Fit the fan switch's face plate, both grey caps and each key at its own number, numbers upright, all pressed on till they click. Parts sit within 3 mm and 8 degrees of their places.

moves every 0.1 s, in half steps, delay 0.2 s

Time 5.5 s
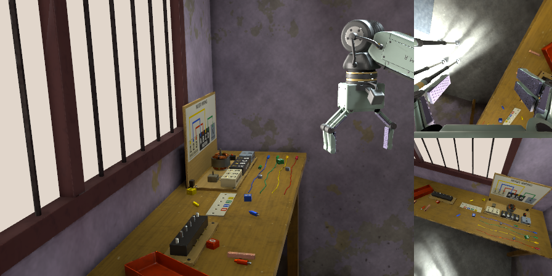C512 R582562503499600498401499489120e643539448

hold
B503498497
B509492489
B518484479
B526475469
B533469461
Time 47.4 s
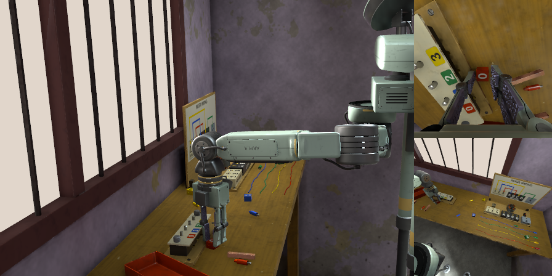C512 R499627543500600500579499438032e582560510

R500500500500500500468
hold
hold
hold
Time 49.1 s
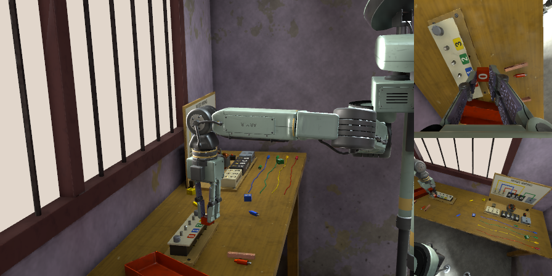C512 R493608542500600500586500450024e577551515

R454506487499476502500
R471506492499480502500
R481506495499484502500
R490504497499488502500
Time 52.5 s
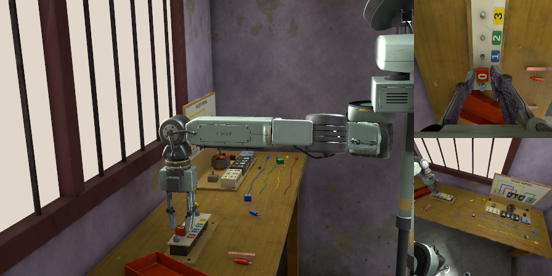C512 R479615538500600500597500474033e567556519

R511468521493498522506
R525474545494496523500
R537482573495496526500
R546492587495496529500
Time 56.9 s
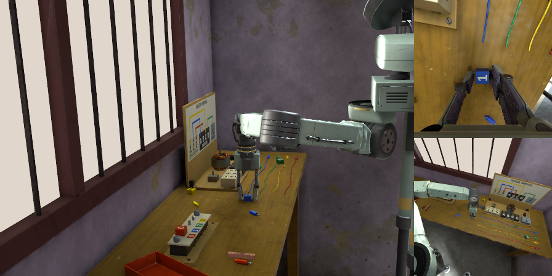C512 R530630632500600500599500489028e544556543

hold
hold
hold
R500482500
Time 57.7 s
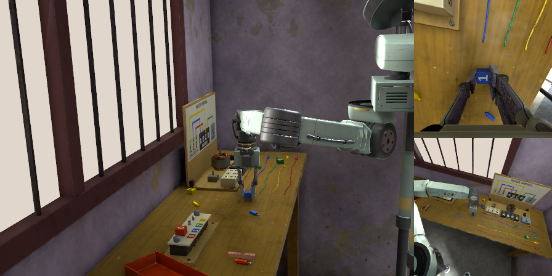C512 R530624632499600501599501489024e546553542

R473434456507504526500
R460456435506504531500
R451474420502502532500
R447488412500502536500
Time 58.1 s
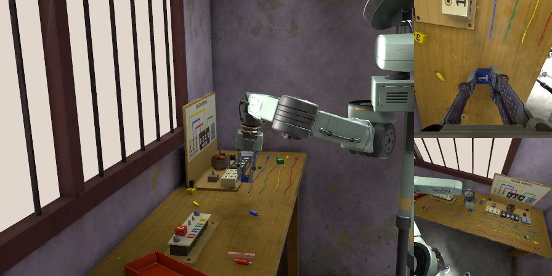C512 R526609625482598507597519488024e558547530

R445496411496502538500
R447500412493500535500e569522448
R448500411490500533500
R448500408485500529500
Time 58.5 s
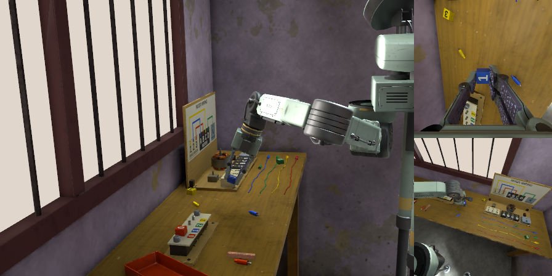C512 R514607606457590507589544486024e574551516

R450498412484498523500
R450500412486498512500
R450500412486498502500
R449500409487500490500
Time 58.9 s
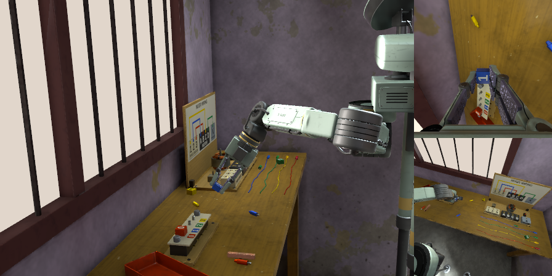C512 R503606587440580498579558481024e586553510

R449502409489500481500
R451502410493500474500
R454502413495500468500
R461504423498502468500
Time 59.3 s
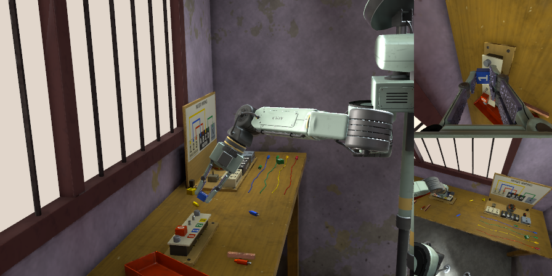C512 R492607567448585491584549476024e588551510

R465506434500502467500
R473508451504502465500
R482510468508504468500
R489510479508504471500
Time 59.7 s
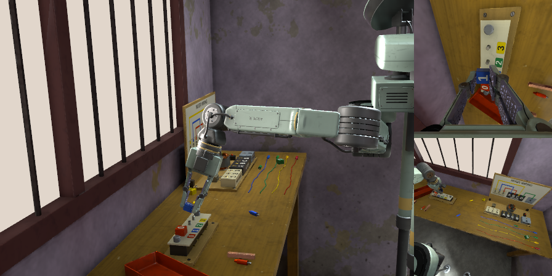C512 R483608551471595492593526475024e579552513

R496508489507502475500
R498506496506502477500
R500506500505502481500
R502504501503500490500
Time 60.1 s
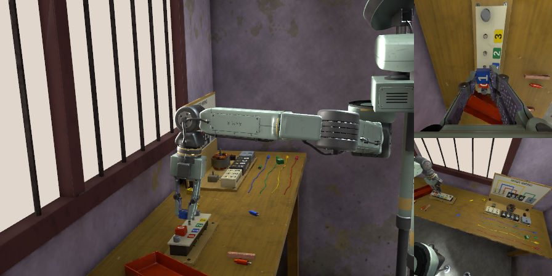C512 R481610547493600498596507474024e570554518

hold
hold
hold
R497510500
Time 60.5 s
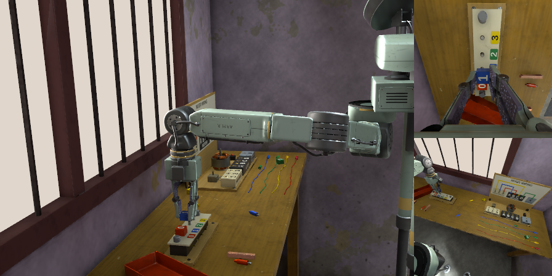C512 R482610547499600500596501474024e568554519

R496520499500502500500
R497522500
R500518500
R500516500
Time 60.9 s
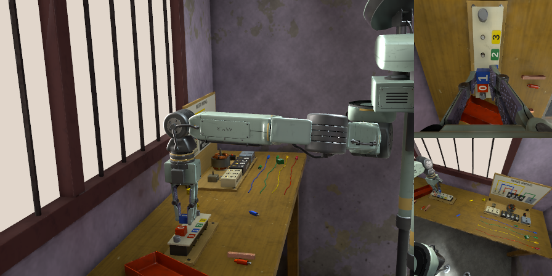C512 R481613547500600500596500473024e567556519

R498516499
R500516500
R500516500
R500520500
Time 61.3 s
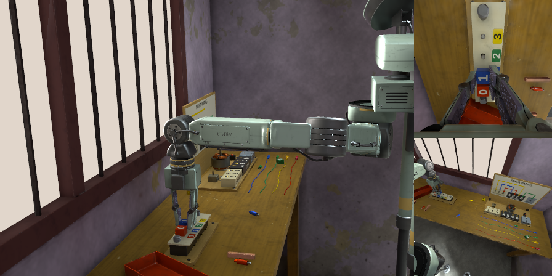C512 R481617547499600500596501473025e567557519

R500522500
R500526500
R498528499
hold
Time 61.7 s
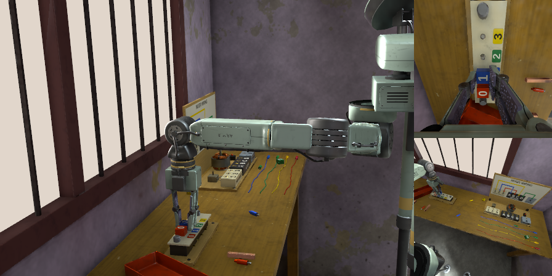C512 R481617547499600500596501473025e567558519

hold
R500512500
R498498499
R500494500
hold
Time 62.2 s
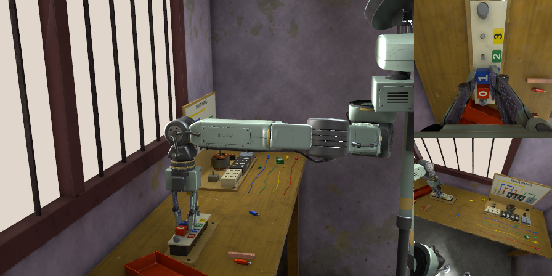C512 R481617547499600500596501473024e567558519

hold
R498494499500500497510
R498494499500500497508
R500498500500500500500
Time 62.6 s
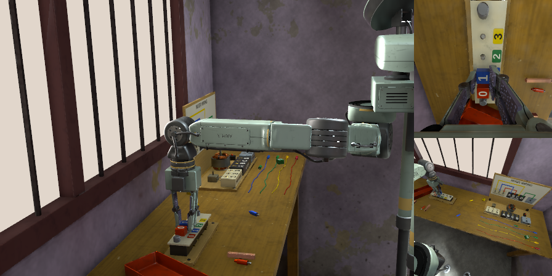C512 R481617547500600500596500473026e567558519

hold
R500492500500496503500
R500474500501492508500
R501464511502486514500
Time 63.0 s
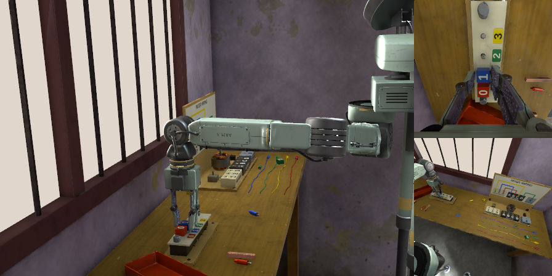C512 R481616547499600500597501474033e567557519

R501466531502478517503
R501474557505476519500
R502484581508474522500
R504492595510474523500
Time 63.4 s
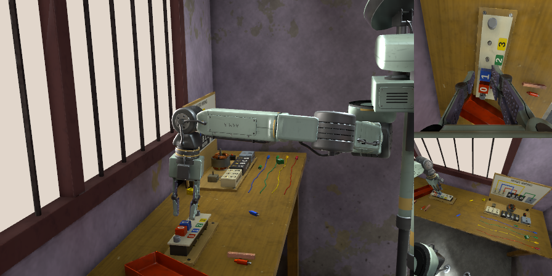C512 R481609554486599501598514488036e572553517

R504496602513476523500
R504498605515476522500
R505498603518476522500
R504500602520476520500e485508506
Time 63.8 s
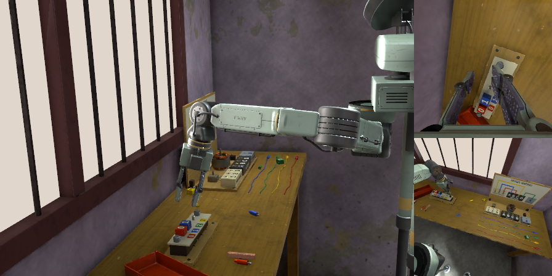C512 R482608575469595505595530509036e573551517

R504500602521478519500
R505500603523478516500
R505500606526478513500
R505500601527480508500
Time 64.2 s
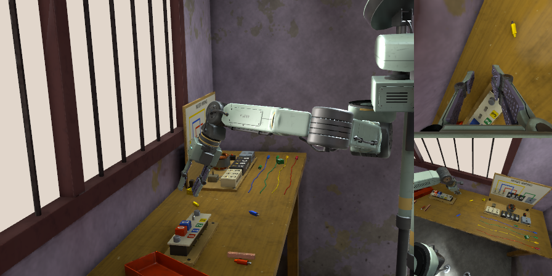C512 R483608598454588512586540530036e568552520

R505500603526480503500
R507500605524480496500
R506500602523482490500
R506502602521482489500
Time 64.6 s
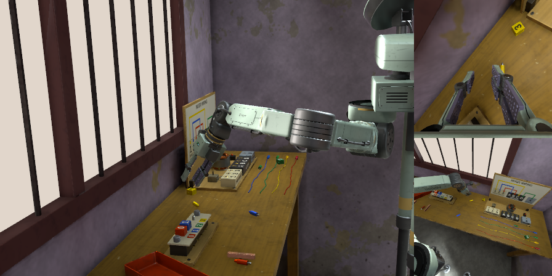C512 R484608620450584521579535550036e558554528

R506506602518480486500
R507516595517480485500
R505528578514480486500
R504536554513480487500
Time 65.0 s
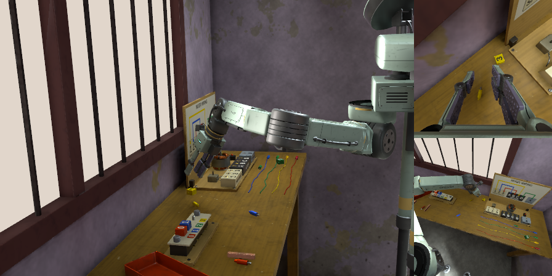C512 R485609642455586526573519565036e545556542

R504536531513478487500
R503530515510480487500
R501520506509484489500
R500514500506488489500
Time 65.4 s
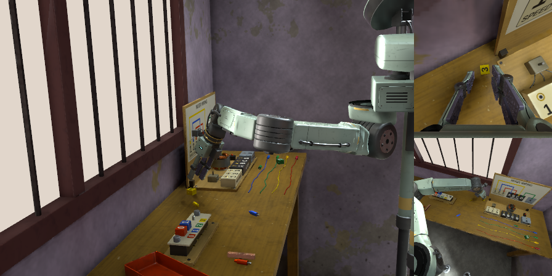C512 R486617650460588526563506577036e540561549

R501508498502492491500
R502504501501496493500
hold
R500500500498500499500
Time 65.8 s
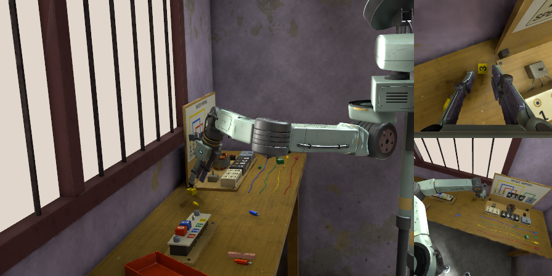C512 R486619650464590526558500581036e539563549

hold
hold
R493512502500498500500
R488522506
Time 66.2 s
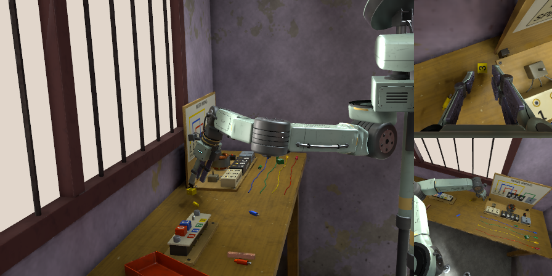C512 R486619650465590525558500581036e539562550

R485530509500498500500
R485530509
R489530507
R491524505
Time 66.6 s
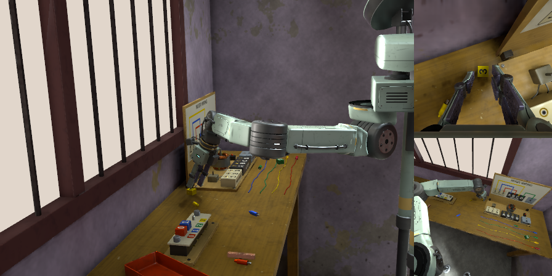C512 R483624652464590525557500582036e537565552

R493514505
R496506502
R499504502
R500502500
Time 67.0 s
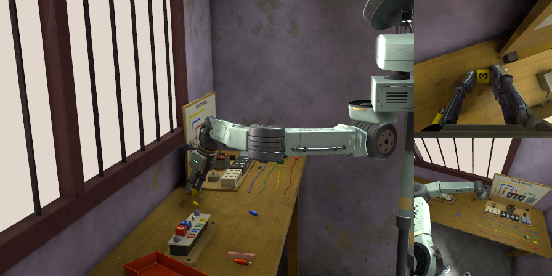C512 R482628653464590525557500582036e537567554

hold
R500500500499498502464
hold
R500500500500500500500
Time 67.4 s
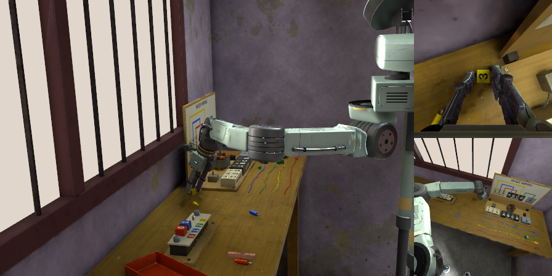C512 R482628653464590524556500583036e536567554

hold
hold
hold
hold
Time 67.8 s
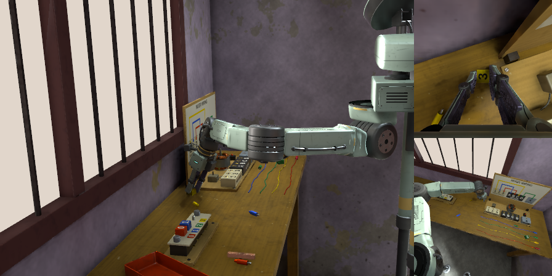C512 R482628653464590524556500583025e536567554

hold
R504492498
R508484496
R511474493
R510466490
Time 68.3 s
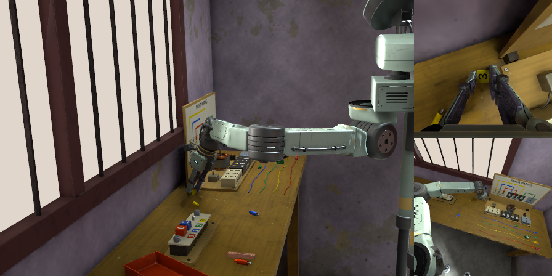C512 R482627653464590524556500583024e537566553

R508460493500506500500
R503456492500514503500
R500446477499522504500
R499436459499528504500
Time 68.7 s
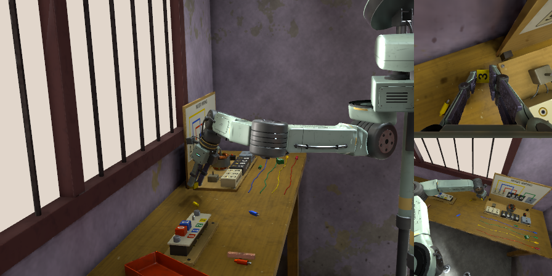C512 R484620651464590526559501581024e539562550

R499446433501530506500
R499464410502530507500
R501484399502530507500
R500496396499530507500
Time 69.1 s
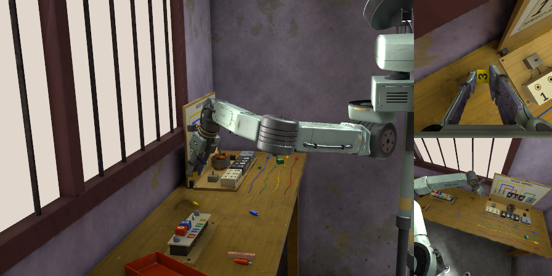C512 R484608640466588533574504567024e547561537

R500502396498530509500
R500502396500530510500
R500500396501530511500
R499500395500530510500
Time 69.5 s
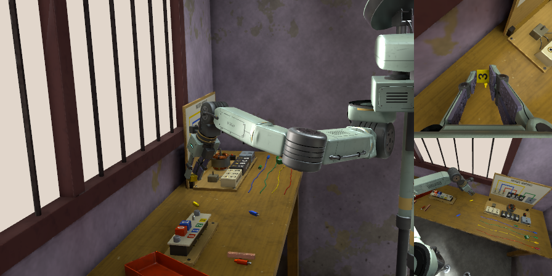C512 R485607617468586540587509549024e561569521

R499500398498530506500
R500502393494530501500
R502502394492532497500
R502502397489534491500
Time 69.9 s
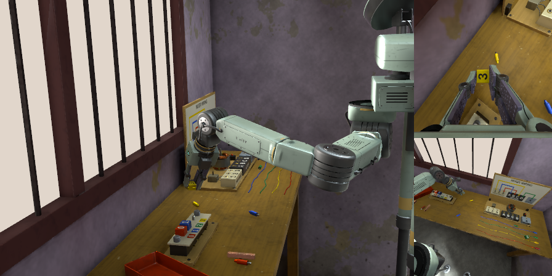C512 R485606595473584547595514528024e573576513

R502502407489534489500
R500504419490534490500
R501506437492534491500
R502508453493534489500
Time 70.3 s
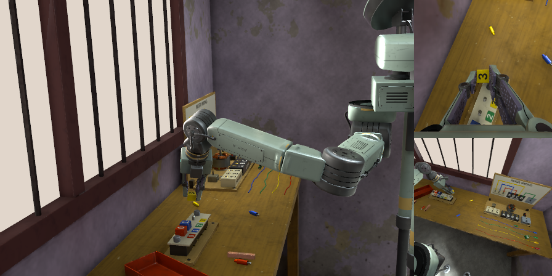C512 R485607573490588547599509503024e572576513

R501508470493530489500
R501508483495524491500
R501506493497516495500
R500504497500510497500
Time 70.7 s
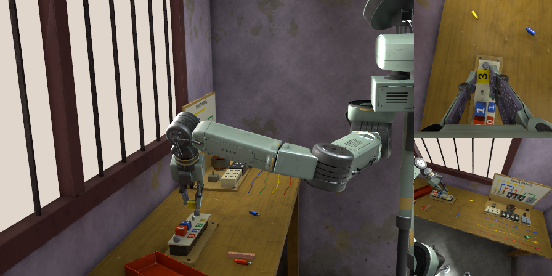C512 R486608564507590544598502480024e566574517

hold
R500502500500502500500
hold
hold
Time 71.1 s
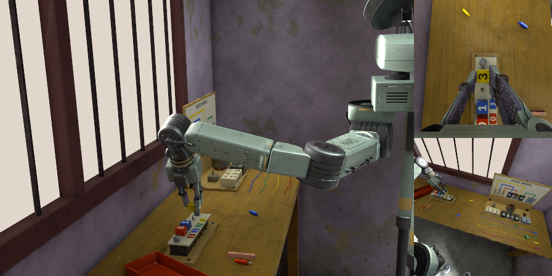C512 R486609563512590543596500474024e565574518

R500510503
R500520503
R499522502
R498516499
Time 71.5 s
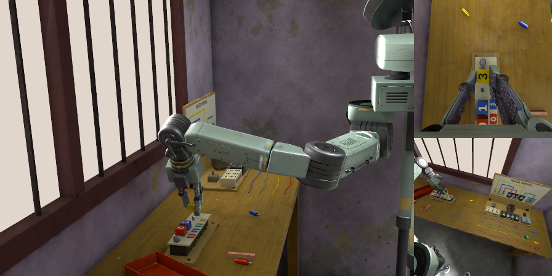C512 R486611563512590542596500473024e565575518

R500514500
R500514500
R500516500
R502518501
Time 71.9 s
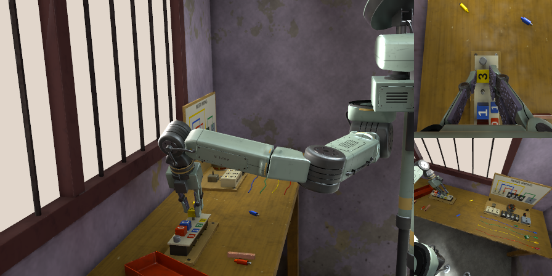C512 R486614563512590543596500473024e565577518

R500524503
R501522506
R501524506
R501526506
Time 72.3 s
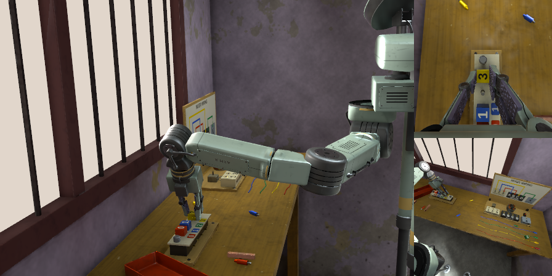C512 R485616563511590543596501473024e565578518

hold
hold
R500512503
R502498501
R502496501
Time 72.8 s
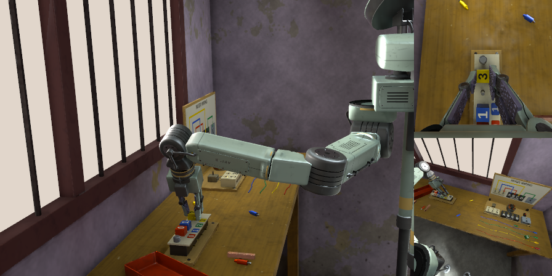C512 R485616563511590543596501473024e565578518

hold
hold
R502494501498500499510
R502494501498500499509
hold
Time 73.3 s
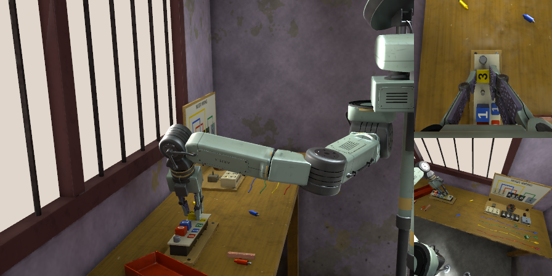C512 R485616563511590542596501473024e565577518

R498500499
R498492499
R500472500
R506460512
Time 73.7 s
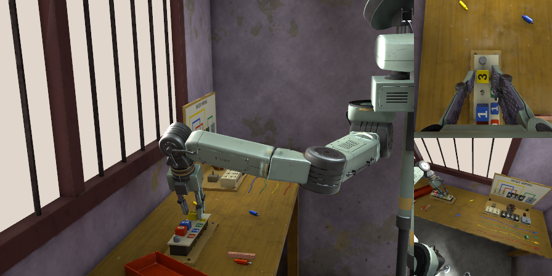C512 R485615563512590542596500473033e565576518

R515462532500498503500
R527474559499494504506
R540486582499492504500
R547494596501492506500
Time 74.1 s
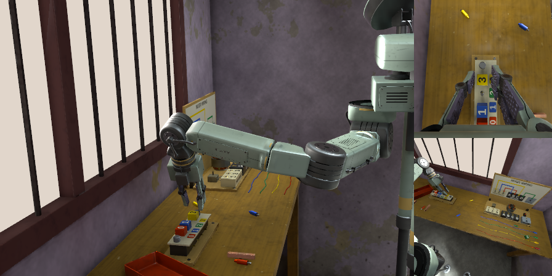C512 R488607568510590542597501475034e567573517

R549498602501492506500
R547498598502490507500
R548500601505490507500
R548500601505492507500
